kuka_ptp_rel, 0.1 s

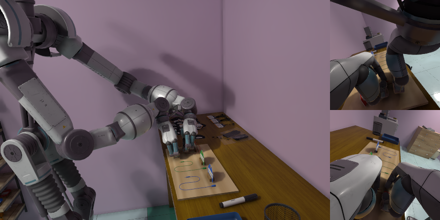R joints 30 -2 -48 83 -19 -113 132, 583 56 7, 24 7 -97, 3 -100 -6, 4, tips 24 41 133, 26 77 135, 9 54 92. L joints 46 33 -58 73 105 -57 -62, 621 62 15, -21 -31 -93, -27 93 -25, 0, tips 23 -48 134, 28 -64 136, 9 -55 80. Torso joints 563. Base. Camera 622 -949 535, -8 96 -28, 99 6 -8

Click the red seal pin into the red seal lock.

R: PTP_REL {A1 -0.03, A2 0.01, A3 0.00, A4 0.27, A5 -0.06, A6 -0.23, A7 -0.08}
R: GRIP(4.9)
R: SET_index({index_x -0.7, index_y -1.3, index_z 1.3})
